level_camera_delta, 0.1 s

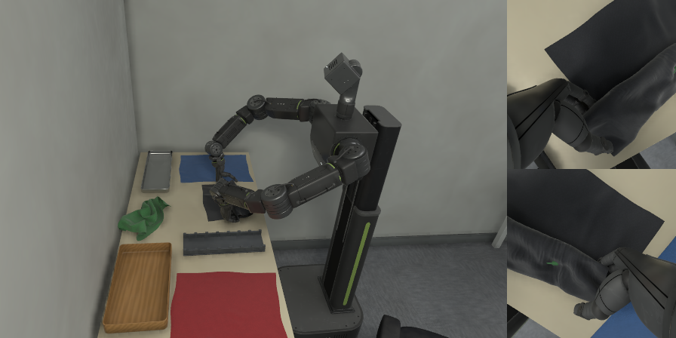R -27 1045 1540, 84 53 -11, -54 84 -11, 31, tips 11 9 104, 18 58 105, 3 48 105, -10 49 102, -25 56 94. L 7 1039 1322, 73 51 44, 54 -84 7, 35, tips 13 -1 105, 21 -51 106, 3 -46 105, -10 -46 102, -25 -53 94. Base. Camera 1069, 4 52 85, 100 -7 0

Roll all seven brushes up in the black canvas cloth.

R500501500500500500502t500500500i500502501m500501500r500500500l500500500 L503500482500500500499t500500500i500500500m500500500r500500500l500500500 B500500500
